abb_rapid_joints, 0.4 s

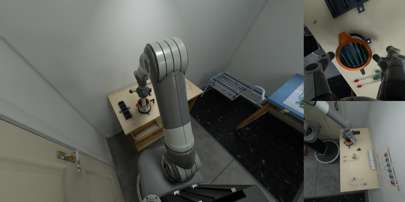R joints -12 25 -6 110 -9 51 -1, 565 67 102, 2 1 -100, 99 -15 2, 116, tips 0 -72 176, 30 100 174, 0 67 179, -30 99 175. Torso joints 772. Camera 14 138 777, 62 -16 -77, -25 -97 0
MoveAbsJ [-12.5,25.3,-6.2,110.4,-8.9,50.6,-1.1], vmax, fine, tool0;
g_MoveTo 116.1;
Set_thumb [0.0,-72.2,176.1];
Set_index [30.3,99.6,174.5];
Set_middle [0.0,67.2,178.7];
Set_ring [-30.3,99.2,174.6];
Set_torso [772.5];

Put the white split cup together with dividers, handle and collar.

MoveAbsJ [-12.5,24.6,-6.3,110.3,-9.3,51.5,-1.4], vmax, fine, tool0;
g_MoveTo 137.6;
Set_thumb [0.0,-82.2,176.1];
Set_index [30.3,120.9,159.6];
Set_middle [0.0,79.2,177.7];
Set_ring [-30.3,123.1,158.1];
